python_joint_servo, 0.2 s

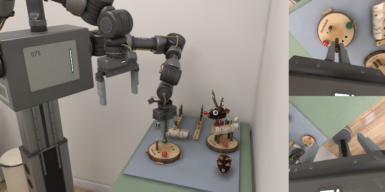R joints 142 -11 -137 83 -34 57 -169, 527 4 1352, 0 0 -100, 0 -100 0, 110. L joints 79 67 -106 124 -70 -18 136, 353 408 998, 0 0 -100, 15 99 0, 11. Torso joints 922. Base. Camera 1123 -469 1662, -66 64 -38, 70 71 -2
right.servo_j([2.480, -0.185, -2.397, 1.453, -0.599, 0.988, -2.952])
right.gripper.move(0.110)
left.servo_j([1.372, 1.166, -1.844, 2.162, -1.229, -0.316, 2.369])
left.gripper.move(0.011)
torso.move(0.922)
base.move(0.000, 0.000, 0.000)

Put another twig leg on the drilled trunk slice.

right.servo_j([2.482, -0.185, -2.394, 1.455, -0.600, 0.987, -2.950])
left.servo_j([1.309, 1.075, -1.850, 2.156, -1.194, -0.384, 2.378])
left.gripper.move(0.008)
